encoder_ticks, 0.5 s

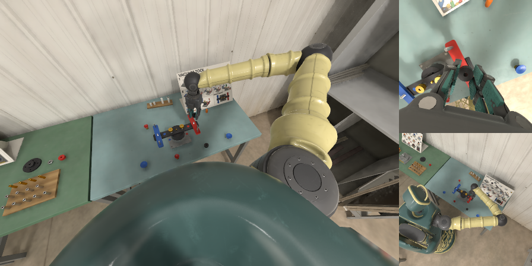R joints 96 67 70 124 83 77 -69, 587 -311 180, 0 0 -100, -80 -60 0, 29. Torso joints 828. Base. Head -33 57. Camera 109 -39 803, 46 -30 -84, -54 -84 0
3136,2807,2846,3460,2997,2920,1264,29,828,0,0,2048,1674,2692

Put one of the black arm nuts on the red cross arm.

3099,2790,2841,3462,2962,2895,1032,19,829,0,0,2048,1675,2692
